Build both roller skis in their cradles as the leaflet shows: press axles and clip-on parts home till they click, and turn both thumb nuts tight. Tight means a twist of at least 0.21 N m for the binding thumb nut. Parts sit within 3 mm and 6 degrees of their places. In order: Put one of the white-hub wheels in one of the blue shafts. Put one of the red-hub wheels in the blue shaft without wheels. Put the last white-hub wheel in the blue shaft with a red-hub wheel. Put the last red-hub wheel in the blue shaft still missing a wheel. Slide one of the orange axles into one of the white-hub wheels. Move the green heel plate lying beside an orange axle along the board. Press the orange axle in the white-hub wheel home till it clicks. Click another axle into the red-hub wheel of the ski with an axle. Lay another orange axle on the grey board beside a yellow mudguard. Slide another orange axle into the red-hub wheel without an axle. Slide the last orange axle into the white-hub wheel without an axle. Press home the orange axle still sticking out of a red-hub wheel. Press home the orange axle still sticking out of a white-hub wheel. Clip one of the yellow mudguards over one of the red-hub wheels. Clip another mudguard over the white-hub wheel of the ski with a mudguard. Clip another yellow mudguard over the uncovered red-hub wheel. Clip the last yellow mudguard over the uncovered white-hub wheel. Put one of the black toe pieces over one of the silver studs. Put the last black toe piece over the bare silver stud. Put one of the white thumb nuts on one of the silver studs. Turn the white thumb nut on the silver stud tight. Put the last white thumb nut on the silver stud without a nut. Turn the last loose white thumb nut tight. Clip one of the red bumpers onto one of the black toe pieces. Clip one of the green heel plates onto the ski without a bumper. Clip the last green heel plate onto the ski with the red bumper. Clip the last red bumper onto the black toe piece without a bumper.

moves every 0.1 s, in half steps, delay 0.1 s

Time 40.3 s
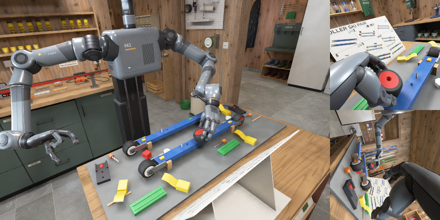C527 R394611389573557463568444548078t517499623i528595625m506594625r487540566e342533451 L536617418464590477494522597063t517494624i527414625m506415625r487459558e566562537

L542486622481524460500
L544488623477524462500
L545492621476524464500
L543494620476522464500
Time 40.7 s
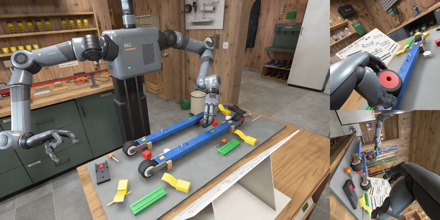C527 R394611389573557463568444548078t517499623i528595625m506594625r487540566e342533451 L547614443487593466518536591063t517494624i527414625m506415625r487458557e567548562

L542498619475522466500
L543500617473522467500
L544502618471522466500
L548504620470522467500
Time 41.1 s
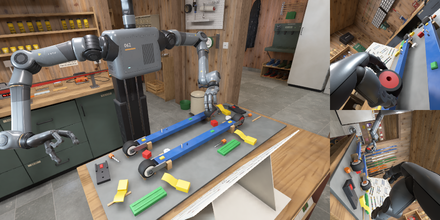C527 R393611389573557463568444548078t517499623i528595625m506594625r487540566e342533451 L557613468503586449542546578063t517494624i527414625m506415625r487458557e560534581

L551506622469522469500
L551506619468522471500
L546506610469520474500
L537508587475516479500
